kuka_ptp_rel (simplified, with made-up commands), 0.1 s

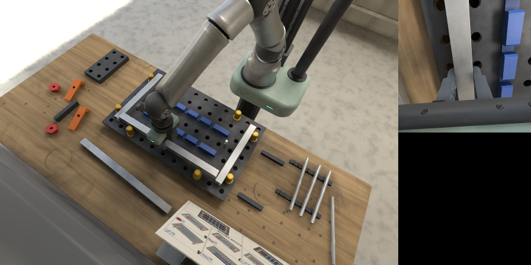R joints 10 35 -7 95 8 51 70, 567 -136 78, -1 4 -100, -100 2 1, 25. Torso joints 521. Base. Camera 838 110 807, -45 -21 -87, -52 85 7

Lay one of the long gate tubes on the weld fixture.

PTP_REL {A1 -0.28, A2 0.33, A3 -0.16, A4 0.19, A5 -0.19, A6 -0.60, A7 0.23}
GRIP(0.0)
